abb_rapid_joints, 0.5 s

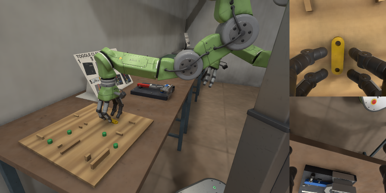R joints -5 -49 65 93 156 122 -8, 371 -97 111, 15 31 -94, -91 42 0, 126, tips 18 -74 147, 18 74 147, -18 74 147, -18 -74 147. L joints 56 -25 65 58 41 -120 -75, 288 505 35, 0 0 -100, -50 87 0, 29, tips 19 23 147, 18 -23 147, -18 -22 147, -18 23 147. Torso joints 796. Base. Camera -330 617 391, 84 -38 -39, -40 -91 1
T_ROB_R: MoveAbsJ [-4.9,-49.4,65.4,93.3,155.7,121.7,-8.1], vmax, fine, tool0;
T_ROB_R: g_MoveTo 126.1;
T_ROB_R: Set_thumb [18.4,-73.8,146.7];
T_ROB_R: Set_index [18.4,73.6,146.7];
T_ROB_R: Set_middle [-18.4,73.6,146.7];
T_ROB_R: Set_ring [-18.4,-73.7,146.7];
T_ROB_L: MoveAbsJ [55.9,-25.1,64.7,57.7,41.1,-120.4,-75.1], vmax, fine, tool0;
T_ROB_L: g_MoveTo 29.2;
T_ROB_L: Set_thumb [18.6,22.6,146.7];
T_ROB_L: Set_index [18.4,-22.6,146.8];
T_ROB_L: Set_middle [-18.4,-22.4,146.6];
T_ROB_L: Set_ring [-18.4,22.7,146.7];
Set_torso [795.9];
Set_base [0.0,0.0,0.0];

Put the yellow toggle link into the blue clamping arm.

T_ROB_L: MoveAbsJ [56.0,-24.3,62.9,57.4,39.8,-118.2,-76.4], vmax, fine, tool0;
T_ROB_L: g_MoveTo 29.3;
T_ROB_L: Set_thumb [18.6,22.1,146.7];
T_ROB_L: Set_index [18.4,-22.2,146.7];
T_ROB_L: Set_middle [-18.4,-22.1,146.7];
T_ROB_L: Set_ring [-18.4,22.4,146.7];
Set_base [-0.1,0.0,0.0];
